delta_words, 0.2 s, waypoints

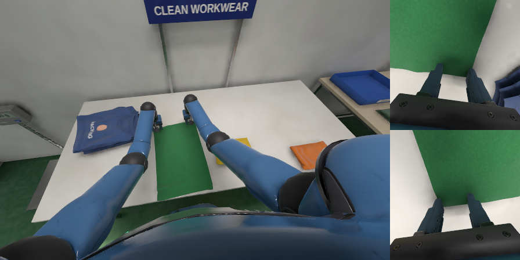R -32 754 600, -3 99 13, -97 0 -24, 46. L -256 753 540, -3 99 14, -97 0 -24, 46. Base. Head -12 55. Camera 1596, 0 82 57, 100 0 0

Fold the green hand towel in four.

R down 7 away 2 tipaway 0 close 6 L left 1 down 7 away 1 tipaway 0 close 5 B500500500
